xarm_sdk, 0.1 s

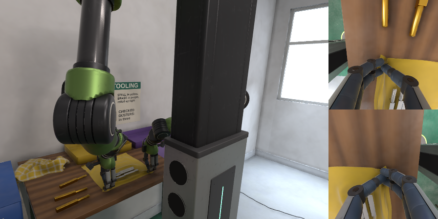R 263 -86 858, 1 0 -100, -100 0 -1, 0, tips 0 -1 144, 12 2 146, -12 3 147. L 265 136 858, 0 0 -100, 100 0 0, 0, tips 0 4 146, 12 -6 147, -12 -6 147. Base. Camera -428 457 1344, 73 -66 -21, -66 -75 4
right.set_servo_cartesian([263.3, -86.1, 858.0, -179.6, 0.2, -89.9])
right.set_gripper_position(0)
right.move_thumb(0.0, -0.6, 143.8)
right.move_index(11.5, 1.6, 146.1)
right.move_middle(-11.5, 3.1, 146.6)
left.set_servo_cartesian([264.7, 135.6, 858.1, -179.9, -0.1, 90.1])
left.set_gripper_position(0)
left.move_thumb(0.0, 3.7, 146.1)
left.move_index(11.5, -6.2, 147.3)
left.move_middle(-11.5, -5.8, 147.4)
base.move(0.0, 0.0, 0.0)

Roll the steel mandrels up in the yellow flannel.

right.set_servo_cartesian([263.4, -86.9, 858.1, -180.5, 0.0, -89.9])
right.move_thumb(0.0, 21.3, 130.4)
right.move_index(11.5, -17.4, 135.3)
right.move_middle(-11.5, -17.1, 135.3)
left.set_servo_cartesian([264.9, 136.4, 858.1, -179.3, -0.3, 90.1])
left.move_thumb(0.0, -22.9, 129.7)
left.move_index(11.5, 15.9, 135.8)
left.move_middle(-11.5, 16.4, 135.9)
base.move(0.2, 0.1, 0.0)
